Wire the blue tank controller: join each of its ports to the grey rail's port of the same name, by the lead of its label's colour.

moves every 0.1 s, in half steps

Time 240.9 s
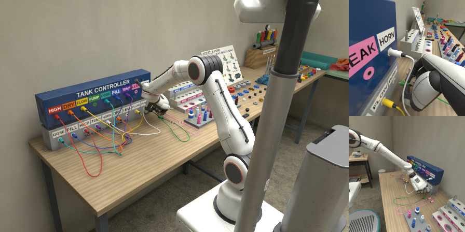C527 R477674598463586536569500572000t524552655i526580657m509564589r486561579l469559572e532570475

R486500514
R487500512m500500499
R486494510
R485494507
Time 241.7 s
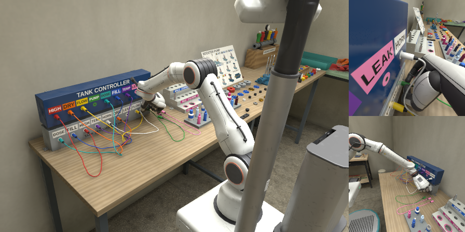C527 R472674602463586537571500571000t522553654i526579657m509564589r486561580l469559572e528575478

Rt506523488i505477486
Rt506525487i505476485
Rt506523488i505477486
R494496500t505519491i504481489m500500499r499501499l500501499
R497496497t504514493i503485492m500501499r499501498
R500498496t503510495i502489494m500501499
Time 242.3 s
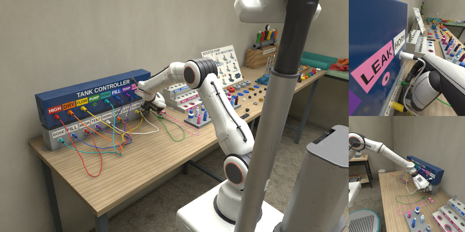C527 R472674602463585537570500571000t523553654i526580657m509565588r485562578l468560571e528574478

R500498494t503507497i502492496
R500498494t502506498i501493497
Rt502504498i501494497m500499501r500500501
Ri501495498m500499502r500499501l501499501
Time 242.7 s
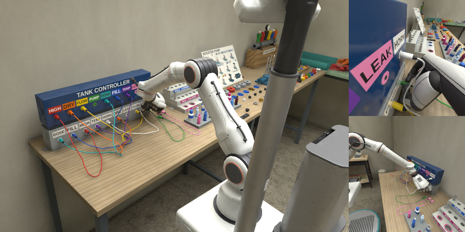C527 R472674602463585537570500571000t524552655i526580657m509564588r486562579l468560571e529574477

Rt501503499m500499503r500499502l501498502
Ri501496498m500499503r500499502l501499502
Rt500501499i500498498m500499505r500500504l501498504
Rt500498500i499502499m500500508r500498505l501498504
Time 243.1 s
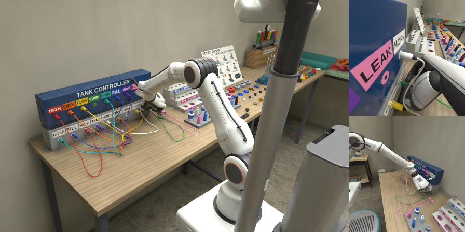C527 R472674602463585537570500571000t524552655i526581657m509563593r486560583l469558575e529574477

Rt500496500i499505499m499500509r500497510l501497508
Rt500496500m499500505r500499505l500499505
Rt501496500i500503500m500500503r500500503
Ri500501500m500500503r500500503l501500503
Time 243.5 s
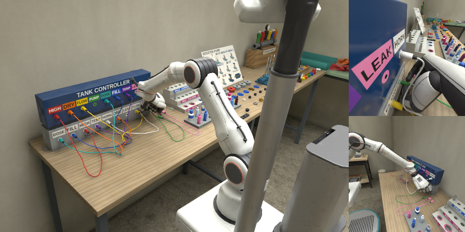C527 R472674601463585537570500571005t525548654i525586657m509563601r486558589l469556581e529574477

Rm500500503
Rt500498500m500500503r500500503
Rr500499502l500500501
R503496497m500499502
R510486491t499498501
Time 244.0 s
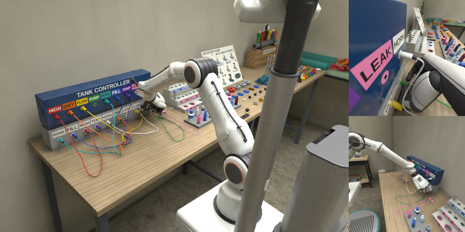C527 R472674601463585536570500571006t525547654i525586657m509562604r486557594l469555584e529573477

R523476485t499499501
R542476479500496500500t500501501
R560484476500492500500t500502500
R579498477500490500500
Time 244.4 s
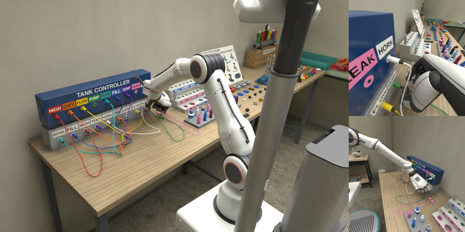C527 R480670597462585536568499573006t524547655i525586657m509561605r486557594l469555584e535567473

R589510480498490499500
R588518488497490501500
R574522496499488502500
R553528496500490500500
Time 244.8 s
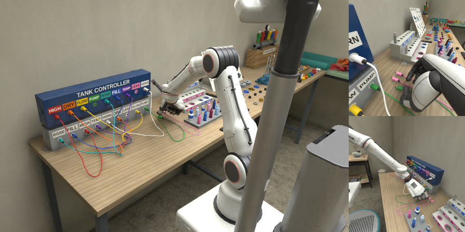C527 R498673595459585532561500579005t524547655i525586657m509561605r486557594l469555584e544561470

R530530494499494497500
R512518496
R505504498500500500500
hold
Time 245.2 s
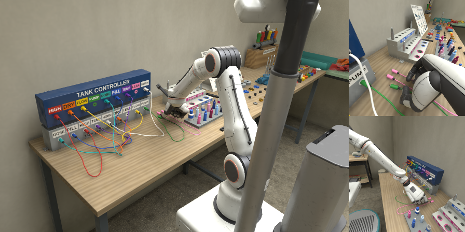C527 R502678594458586530559500581005t524547655i525586657m509561605r486557594l469555584e546562472

hold
R487504506500496500500
R474510514500490500500
R468516516500488500500
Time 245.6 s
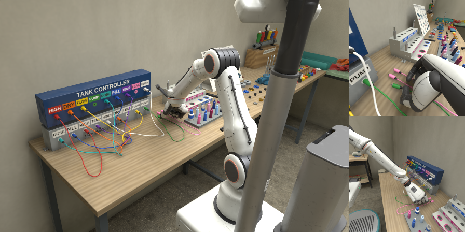C527 R499679595457586528556500583005t524547655i525586657m509561605r486557594l469555584e545563473

R469516514502488501500
R477520510502488501500
R487522506500490500500
R497518503502494501500
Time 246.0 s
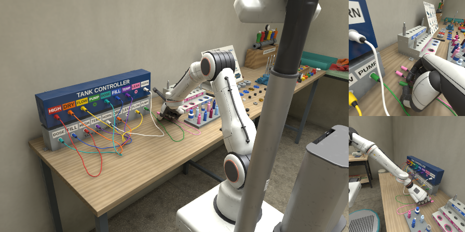C527 R494684598455586525548500587005t524547655i525586657m509561605r486557594l469555584e543567478

R499514502
R499510497
hold
Ri499501502
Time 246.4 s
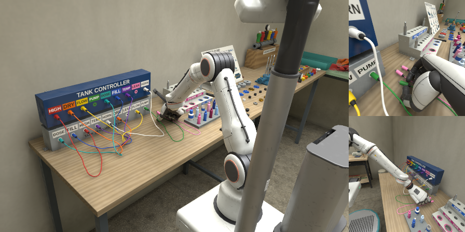C527 R494685598455585526548499588004t524548655i526585655m509561605r486557594l469555584e543568479

hold
Ri499502502
hold
Rt500502500i499500502
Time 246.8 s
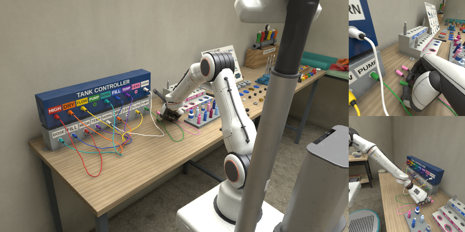C527 R493685598455585526548499588004t524548655i525585655m509561605r486557594l469555584e543568479

Rt500505500i500497502
Ri500497501
Rt500504500i500501501
Rt500503500
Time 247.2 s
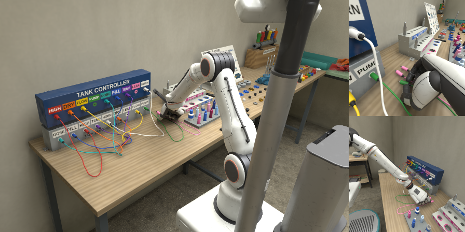C527 R494685599455585526548499588000t524552655i526584656m509561605r486557594l469555584e543568479

Rt500502498i500496499m500500499r500500499
Rt501506496i501491497m500500496r500500496l501501497
Rt501511494i502487495m500500495l501501496
Ri502488495m500500495r500500496
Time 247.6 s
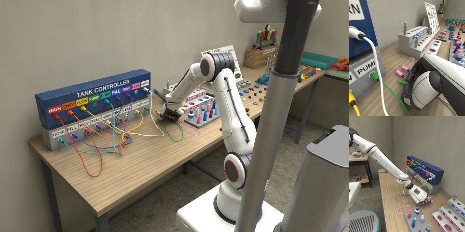C527 R494685599455585526548499588000t525554653i526582655m509562601r486557591l470556581e543568479

Rm500500495r500500496l501501497
Rt502510495m500500496r500500496l501501497
Rm500500496r500501496l501501497
R498506495m500500496r500501496l500501497
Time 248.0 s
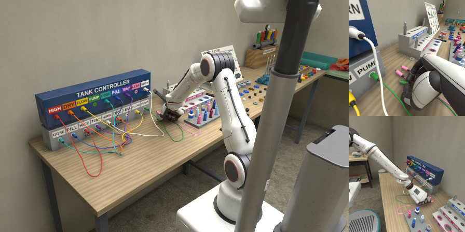C527 R494685599455585526548499588000t525554653i526582655m509562596r486557586l470558578e543568479

R500498494m500500496r500501496l500501497
R501488492m500501496r500501496l500501497
R507476492
R512464490t501508496i502491496m500502498r499502498l500501498
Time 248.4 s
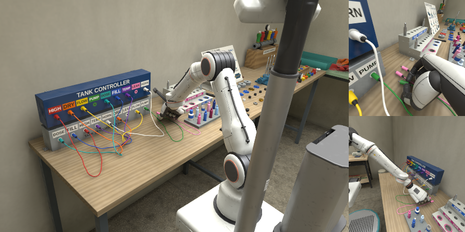C527 R494683598455586525548499588000t525554654i526582655m509563590r486558581l470559574e544566477

R523462483t501504498i501495498m500502498r499502498l500501498
R531464475498502499500
R535462464498504499500t500504498r500502499
R533462453500504500500t501506498i501494498
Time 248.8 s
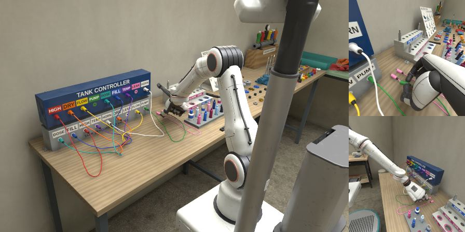C527 R500675593455586526549500587000t525554654i526582656m509565589r486560579l469560572e548560470

R531458441500506500500t501507497i501493497
R528456431500506500500t501509496i501491496
R518452419498506499500t501510495i502490495
R505452412498504499500t501511495i502489495
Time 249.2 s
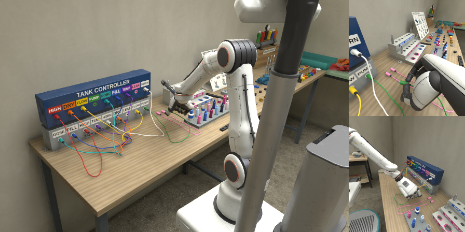C527 R505665578456585528553499585000t525554654i526581656m509565589r486561579l469560572e553551455

R492452407498504499500t501512494i502489494
R482454406498504499500t501513494i502488494
R469456407498504499500t502513494
R457460409496504499500
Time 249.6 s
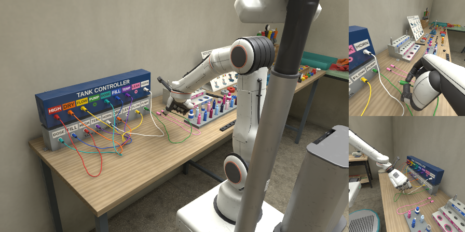C527 R502655559457585531557499582000t524554654i526581656m509565589r486561579l469560572e559546437

R443464414496504500500
R431468423497504501500
R422472430498504499500
R415476436498504499500
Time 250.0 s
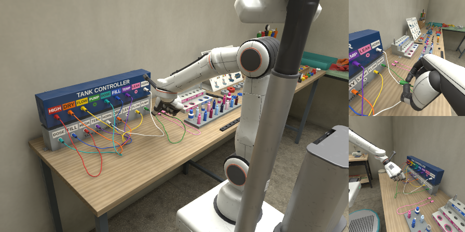C527 R488647542459585533560499580000t524554654i526581656m509565589r486561579l469560572e562545430

R411478441497504501500
R409478442497504501500
R406480449497504501500
R402484461497504501500
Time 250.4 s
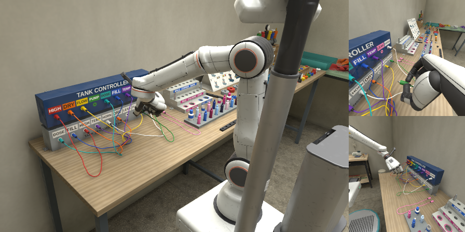C527 R469643530461585534564499577000t525554654i526581656m509564589r486561579l469560572e555546432

R396490476497504501500
R393496490497504501500
R395502505499504502500
R401504518499504502500
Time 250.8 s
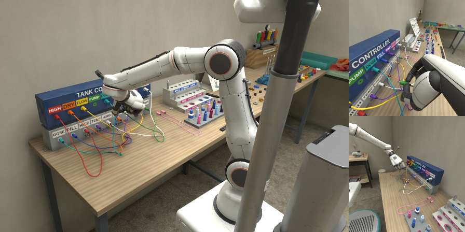C527 R446642528462586535567499574000t525554654i526581656m509564589r486561579l469560572e538551438

R411506526
R424506531501500503500
R443506532501500503500
R454504532
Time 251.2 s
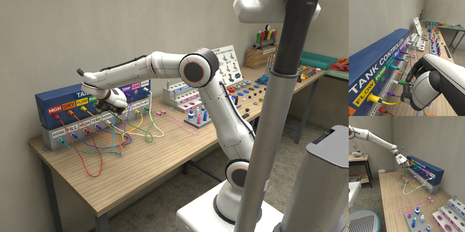C527 R428643534463586535569500573000t525554654i526581656m509564589r486561579l469560572e522560444

R468502528
R479502522
R491500512
Rt501511494i502489494
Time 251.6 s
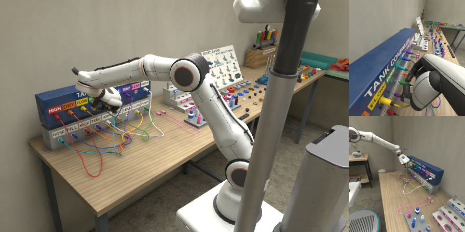C527 R423644539463586535568500573000t525554654i526581656m509564589r486561579l469560572e517564447

Rt501507497i502493497
Rt501505498i501494498
hold
hold
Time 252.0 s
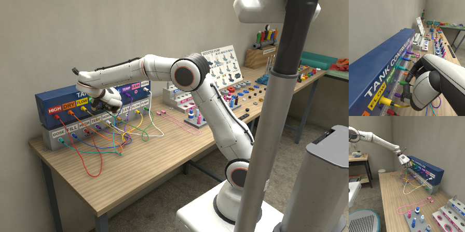C527 R423644539462586535568500573000t525553655i526581657m509564589r486561579l469560572e518564447

hold
hold
hold
R495500509t500507497i501494497m500499501l500499501
R485500518500498500500t501511495i502490495
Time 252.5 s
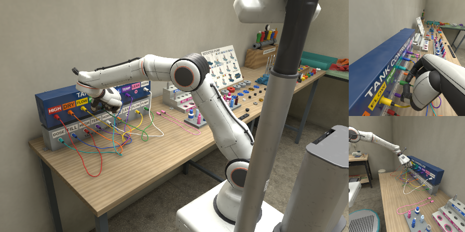C527 R422644539462586535568500573000t524553655i526581657m509564589r486561579l469560572e517564447

R484502520i502490494
R488498515t502512494i502489494l501500500
R488494510
R486492508
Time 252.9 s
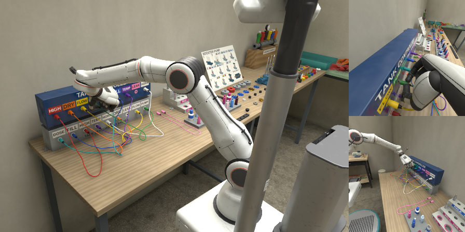C527 R418645542462586535568500574000t524554654i526581656m509564589r486561579l469559572e514567449

R486494510t502513494i502488494
R485494511t503515493i503485492
R488496508t504517491i504483490
Rt504519490i504480489
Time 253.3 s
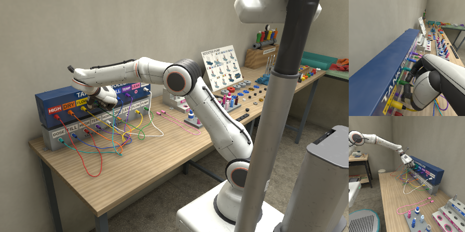C527 R417644544463586535568500573000t523554654i527582657m509564589r486561579l469559572e512569450

Rt505521489i503478487
Rt506524487i502476484
Rt507522488i503477485m500501499
R500500500t508518491i503481489r499501499l500501499
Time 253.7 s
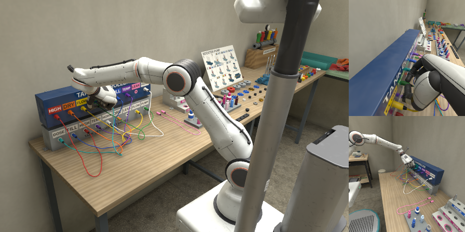C527 R416644544462586535568500573000t520555654i526582657m509564589r486561579l469559572e512570451

R503500497t507514494i502485492m500501498r499501498
R505500493t507509496i501489494l500501499
R507498492t505506498i501492496
R512498490t504504498i501494497
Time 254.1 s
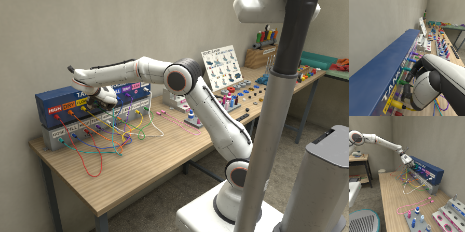C527 R417644543462586535568500574000t524554655i526581657m509565587r485562578l468560571e513569450

R516498487i501495497m500499501r500500501l501499501
R513498488t501504498i501496498m500499502r500499502
Rt499503498i501497498m500499503r500499503l501498502
Rt499503499m500499504r500498503l501499503
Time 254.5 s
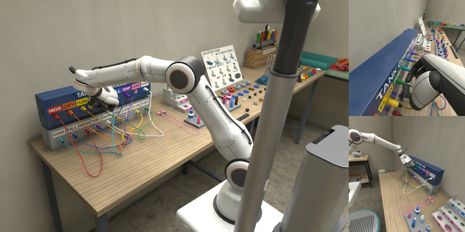C527 R418644542462586535568500574000t526553655i526581657m509564589r486561580l468559572e514567449

Rt499502499i500497499m500499505r500499503l501499503
Ri500498499m500499503r500499502
Rt500501500i500499500m500500499r500500499l500500499
Rt500499500i500501500m500500497r500501498
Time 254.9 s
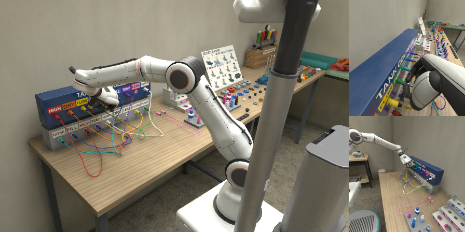C527 R419644541462586535568500574000t525554655i526581657m509562593r486560583l469558575e514567449

Rt500498500
Rt501497500i500502500m500501498
Rt501497500i500503500m500501499l500500499
Rt500496500i500504500m500500501r500500501l500500501
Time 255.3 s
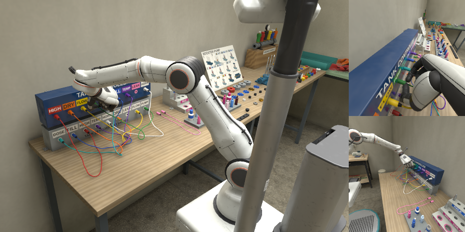C527 R418644541462586535568500574001t526551655i526584657m509563590r486561581l468558573e514567449

Ri500502500m500499508r500497504l502497504
Rt499498500m500499508r500498504l502497505
Rt499499500m500500509r500499503l501499507
Rt499499500m500500507r500497505l501500505
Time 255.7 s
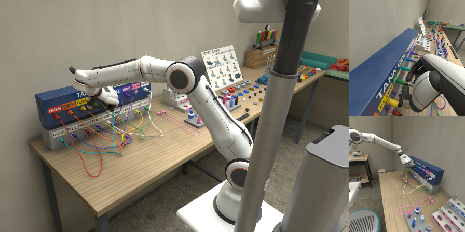C527 R418644541462586535568500574005t525548655i526586657m509562599r486558586l469555579e514567449

Ri499500500m499500506r500497505l501500505
R504496500r500498504
R511486493m500500502r500500503l500500502
R523476485m500500501r500501502
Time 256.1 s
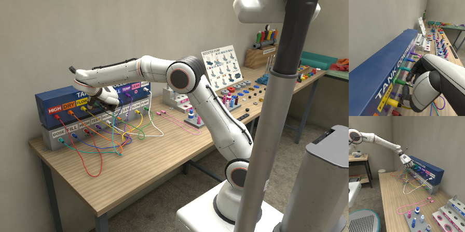C527 R419643541462586535568500574005t525548655i525586657m509562605r486556591l470555584e515566448

R539474476r500501502
R554480471r500501502
R570488469
R583494467
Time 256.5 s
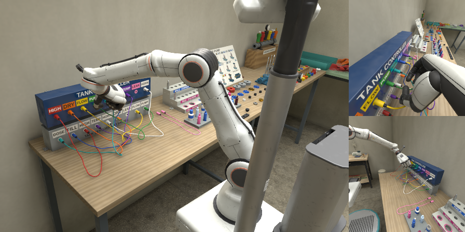C527 R430639535462585535567500574005t525547655i525586657m509562605r486557594l469555584e525558443

R594500482
R602504502499502497500
R602510525
R593514542498502499500
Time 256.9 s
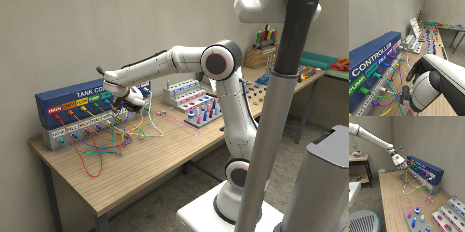C527 R450641535462585535568500574005t525547655i525586657m509562605r486557594l469555584e540550439

R592518552498504499500
R589516553
R591516554501504498500
R588518555
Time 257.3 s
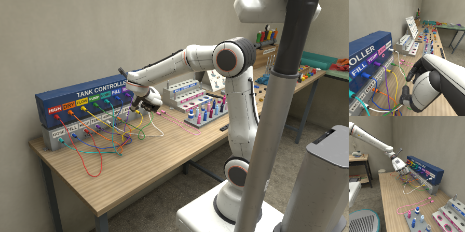C527 R470645546462586535569500573005t525547655i525586657m509562605r486557594l469555584e548548439

R582524561
R573530566500504500500
R564538573
R557544577503504499500
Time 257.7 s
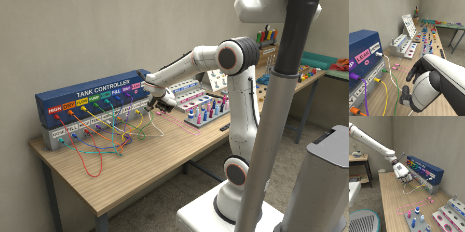C527 R486652561463586535569501572005t525547655i525586657m509562605r486557594l469555584e550549444

R549546579
R546546577503504499500
R542548580i501500500
R537550582502504501500
